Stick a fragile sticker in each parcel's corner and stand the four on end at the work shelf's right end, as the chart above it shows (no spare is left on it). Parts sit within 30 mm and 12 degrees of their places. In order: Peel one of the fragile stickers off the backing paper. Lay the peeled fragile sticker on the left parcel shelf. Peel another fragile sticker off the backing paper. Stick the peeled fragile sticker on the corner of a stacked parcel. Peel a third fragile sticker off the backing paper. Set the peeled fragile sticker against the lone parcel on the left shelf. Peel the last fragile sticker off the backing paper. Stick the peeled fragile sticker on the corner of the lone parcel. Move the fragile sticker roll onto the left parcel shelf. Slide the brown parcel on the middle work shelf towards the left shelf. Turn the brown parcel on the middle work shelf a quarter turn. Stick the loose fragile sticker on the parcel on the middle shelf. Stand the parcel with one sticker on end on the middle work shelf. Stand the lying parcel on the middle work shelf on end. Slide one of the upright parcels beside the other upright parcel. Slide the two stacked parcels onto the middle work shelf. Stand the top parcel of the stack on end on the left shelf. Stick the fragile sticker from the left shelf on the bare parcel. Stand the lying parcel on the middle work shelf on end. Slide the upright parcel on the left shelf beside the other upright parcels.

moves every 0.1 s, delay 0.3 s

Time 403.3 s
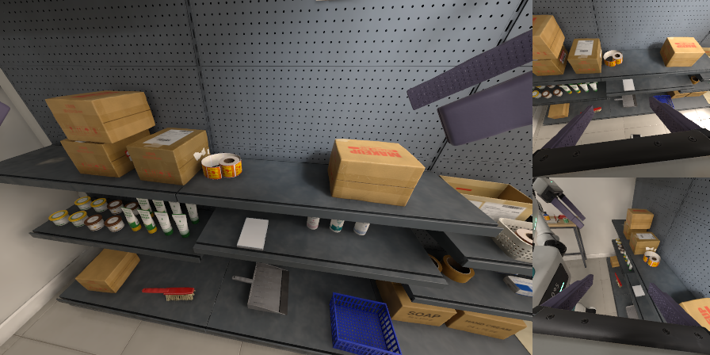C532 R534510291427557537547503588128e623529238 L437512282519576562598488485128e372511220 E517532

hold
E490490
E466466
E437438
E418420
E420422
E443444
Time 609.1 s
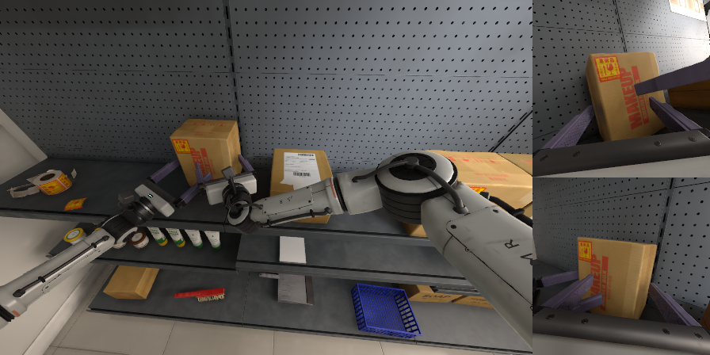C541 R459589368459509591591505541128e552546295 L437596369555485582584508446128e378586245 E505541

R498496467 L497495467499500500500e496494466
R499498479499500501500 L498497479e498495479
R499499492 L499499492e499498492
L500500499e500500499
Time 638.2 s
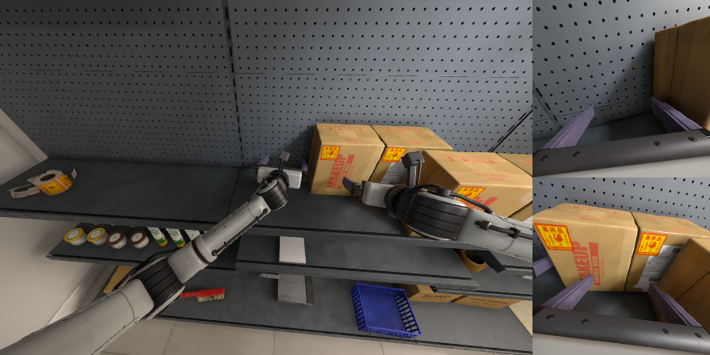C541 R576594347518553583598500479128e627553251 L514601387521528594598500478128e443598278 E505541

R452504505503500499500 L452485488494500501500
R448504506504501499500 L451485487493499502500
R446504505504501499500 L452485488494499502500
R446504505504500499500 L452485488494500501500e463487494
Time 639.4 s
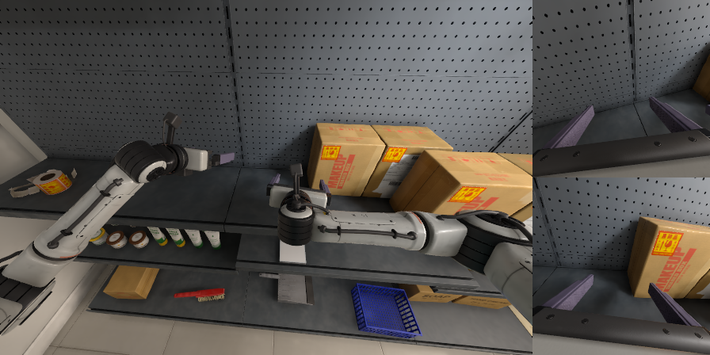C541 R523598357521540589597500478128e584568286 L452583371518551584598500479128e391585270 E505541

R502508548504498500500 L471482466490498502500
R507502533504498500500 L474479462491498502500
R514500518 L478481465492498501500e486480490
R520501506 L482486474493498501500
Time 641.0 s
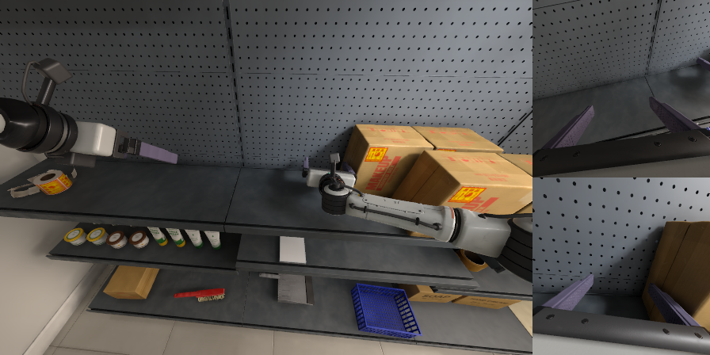C541 R557601384520528594598500479127e602564278 L425565342512571570599500484128e371565258 E505541

R544500498
R537500498
R529500498
R523500498
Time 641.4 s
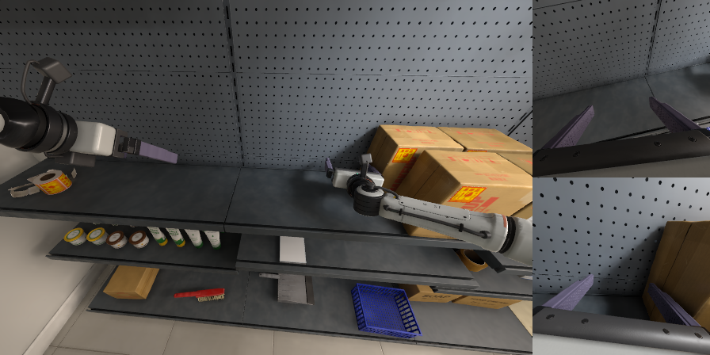C541 R576601384520528594598500479127e613560269 L425565342512571570599500484128e371565258 E505541

R511499498
R499497498
R484494497499501500500
R471489493498500501500
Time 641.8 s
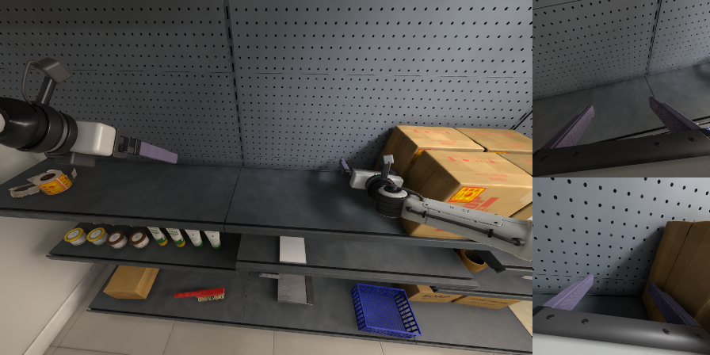C541 R588601383520528594598500479127e618558264 L425565342512571570599500484128e371565258 E505541

R471480482494500501500
R477472471490500502500
R480467465488500503500
R481466463487500503500
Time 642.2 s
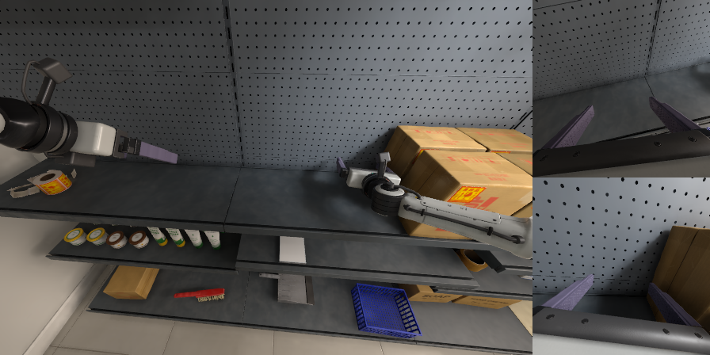C541 R582599381521529593598500478128e617557265 L425565342511571570599500484128e371565258 E505541

R481466463487500502500
R483465463488500502500
R487463464488500503500e501471499 Le500500500
R490461465488500503500
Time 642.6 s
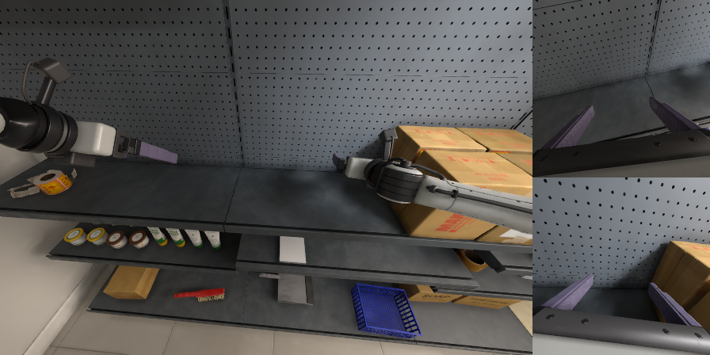C541 R572585367519545587598500478128e620548264 L425565342512571570599500484128e371565258 E505541

R493459465489500502500
R496459466490500502500
R498463471491501502500
R498471478493501502500
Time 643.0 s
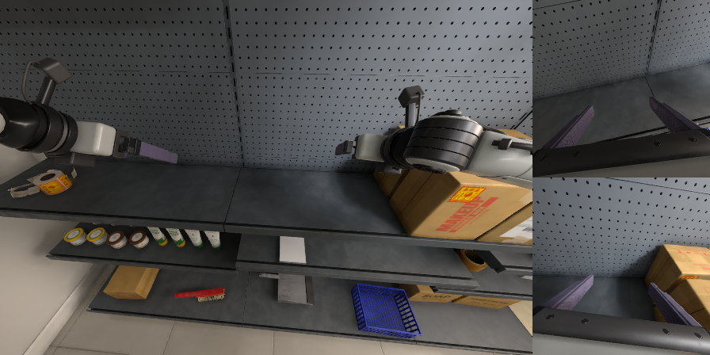C541 R566569351517560578598500479128e621536264 L425565342512571570599500484128e371565258 E505541

R499484488496500501500
R500494496
hold
R500500501
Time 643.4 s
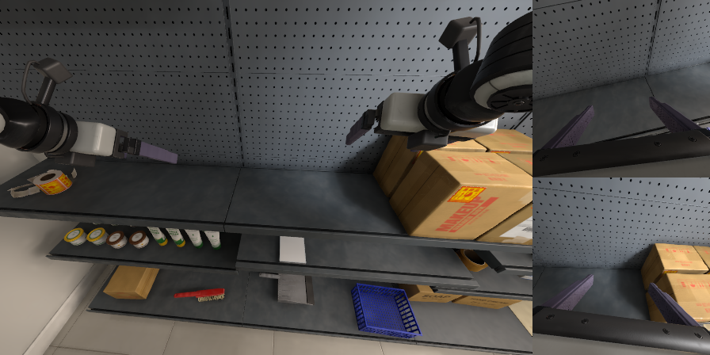C541 R564553338515570570598500478128e620527263 L425565342512571570599500484128e371565258 E505541

hold
hold
hold
hold
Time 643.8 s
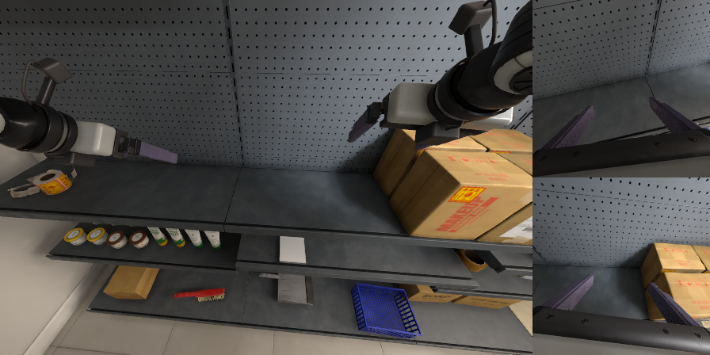C541 R564552337515571569598500479128e620526263 L425565342512571570599500484128e371565258 E505541

hold
hold
hold
hold
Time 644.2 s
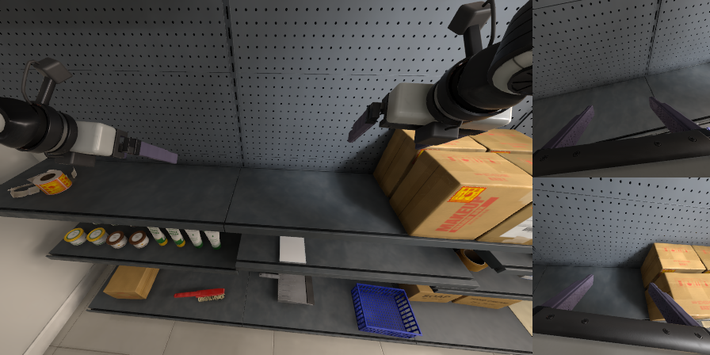C541 R564552337515571569598500479128e620526263 L425565342512571570599500484128e371565258 E505541

hold
hold
hold
hold
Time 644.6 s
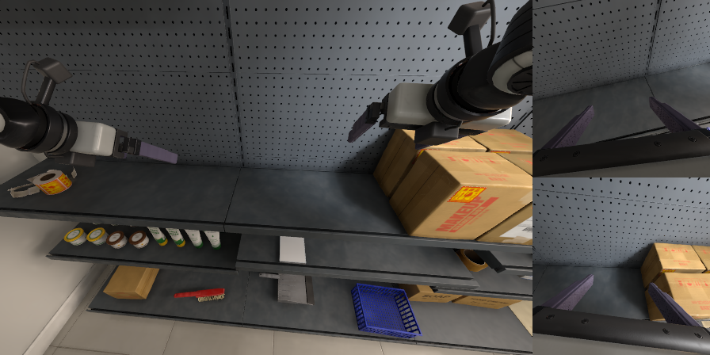C541 R564552337515571569598500479128e620526263 L425565342512571570599500484128e371565258 E505541

done
